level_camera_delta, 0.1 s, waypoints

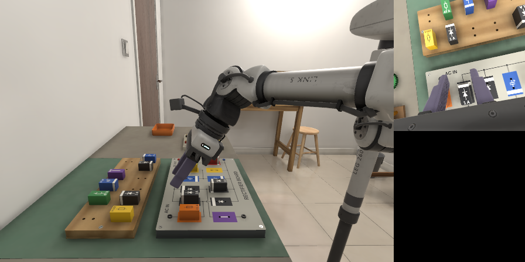R -39 221 385, -52 85 -1, -2 0 100, 37. Base. Camera 307, 0 29 96, 100 -1 0

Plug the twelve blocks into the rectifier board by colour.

R402497498500500499500 B500500500
